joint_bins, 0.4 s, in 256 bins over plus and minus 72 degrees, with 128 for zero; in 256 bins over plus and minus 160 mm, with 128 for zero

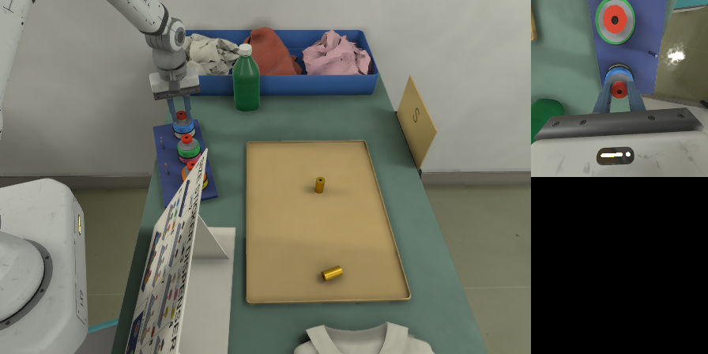R joints -49 43 101 0 36 140, 420 414 76, 0 0 -100, -100 2 0, 26. Torso joints 489. Base. Camera 365 -398 720, 22 62 -75, 95 -32 1

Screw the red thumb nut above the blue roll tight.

128 128 128 128 128 129 94 128 128 128 128
